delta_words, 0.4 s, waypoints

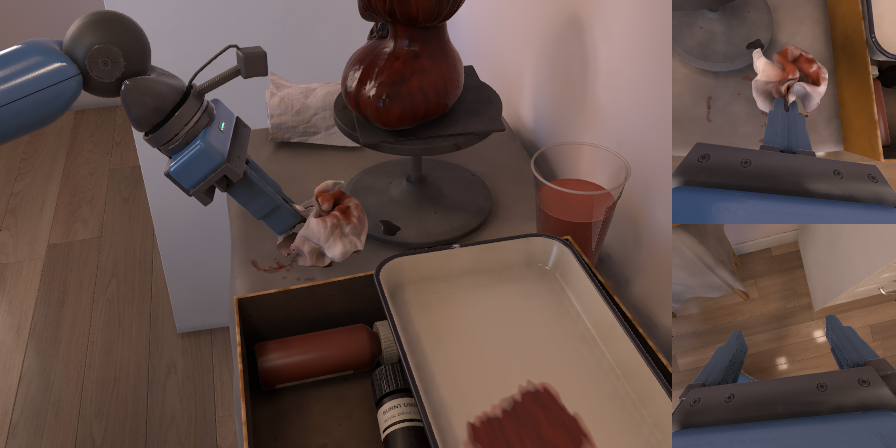R -329 394 92, 49 87 -4, 8 -10 -99, 94. L -76 467 662, 62 78 -3, 0 -4 -100, 3. Camera 540, -3 59 81, 100 5 0

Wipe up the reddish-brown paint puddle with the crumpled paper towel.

R right 0 L right 18 down 28 near 27 tipnear 14 cw 4 tipleft 6 open 3
